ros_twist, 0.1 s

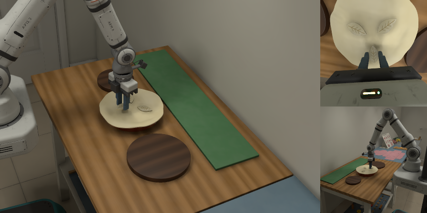R 492 21 76, -1 0 -100, 37 -93 0, 28. Base. Camera 77 -1245 1125, 32 72 -62, 93 -37 5

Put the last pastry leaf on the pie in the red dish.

twist: {linear: {x: -0.001, y: 0.000, z: -0.062}, angular: {x: 0.00, y: 0.00, z: 0.00}}
gripper: {position: 0.027}
cmd_vel: {linear: {x: 0.000, y: 0.000}, angular: {z: 0.00}}
